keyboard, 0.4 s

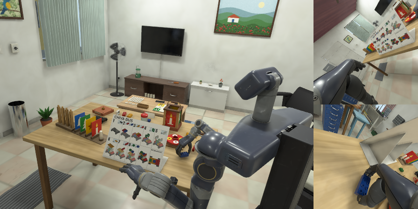R 250 871 1288, 0 100 0, -94 0 -34, 58, tips 15 11 124, 24 85 125, 6 84 125, -10 40 62, -21 39 56. L -69 661 733, -41 87 26, 35 41 -84, 96, tips 15 12 123, 21 -106 124, 4 -106 125, -13 -107 122, -28 -104 102. Base. Camera 906, 2 37 93, 100 -6 0

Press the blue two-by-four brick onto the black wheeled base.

R> d15 r41 s4 i5 e4 j4 x15 ring 0 1 -4 little -1 0 -2
